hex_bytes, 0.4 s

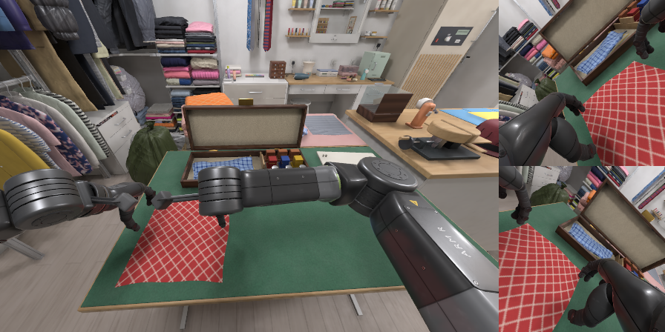R -73 396 278, 1 100 0, -16 0 99, 63, tips 14 8 125, 24 86 126, 7 86 126, -10 40 66, -22 39 60. L -286 398 268, 0 100 1, -5 1 -100, 63, tips 15 -8 124, 24 -86 125, 7 -86 125, -10 -40 66, -22 -39 59. Base. Head -3 30. Camera 1269, 1 64 77, 100 -1 0

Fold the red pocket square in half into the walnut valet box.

8846DA96F8008008005628008008008008008008008008008008008008008008007CE912948800800800577800800800800800800800800800800800800800800800800800800800800
